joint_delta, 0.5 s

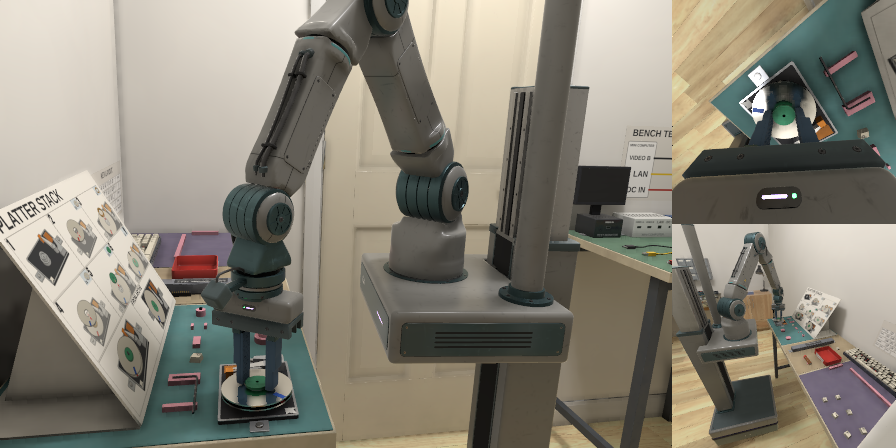R joints -46 33 -1 118 1 29 -20, 370 315 37, 0 0 -100, 91 -42 0, 32. Torso joints 500. Base. Camera 336 955 391, -10 -97 -22, -100 9 4

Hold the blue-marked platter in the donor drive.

R501504501504500487499510 B500500500
